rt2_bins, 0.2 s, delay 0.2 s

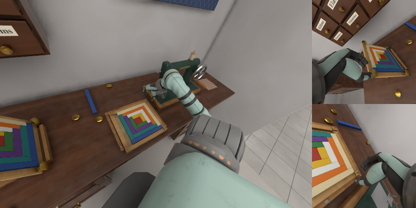R 386 -443 82, 0 0 -100, 100 7 0, 32, tips 12 17 104, 20 61 105, 5 62 105. L 465 129 305, 0 0 -100, -100 0 0, 25, tips 12 -21 104, 20 -59 105, 5 -58 105. Base. Head -54 41. Camera 163 -78 523, 27 -60 -75, -79 -58 18

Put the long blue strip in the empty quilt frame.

0 158 152 129 129 127 160 154 128 128 128 128 128 128 128 128 128 128 128 128 128 128 128 176 128 128 128 128 128 128 128 128 128 128 128 128 128 128
